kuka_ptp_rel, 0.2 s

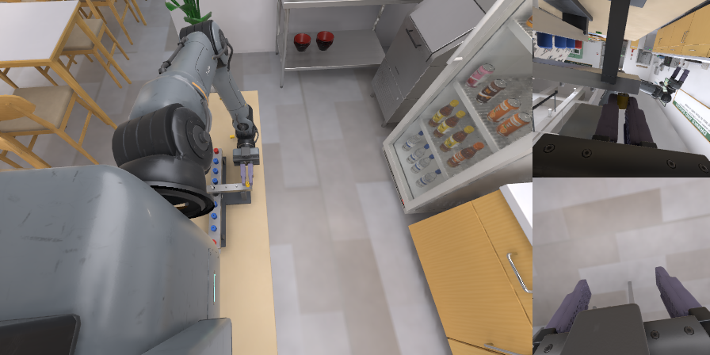R joints 9 -2 1 97 -21 -95 20, 520 -214 964, 21 0 -98, 0 -100 0, 94. L joints 20 82 -97 84 -11 85 3, 127 387 981, -2 -100 -5, 100 -2 0, 14. Torso joints 581. Base. Head 85 65. Camera 165 61 1692, 4 43 -90, 100 -9 0

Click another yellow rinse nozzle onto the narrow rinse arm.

L: PTP_REL {A1 -0.42, A2 -0.71, A3 0.24, A4 -0.91, A5 0.22, A6 0.21, A7 0.05}
L: GRIP(0.0)
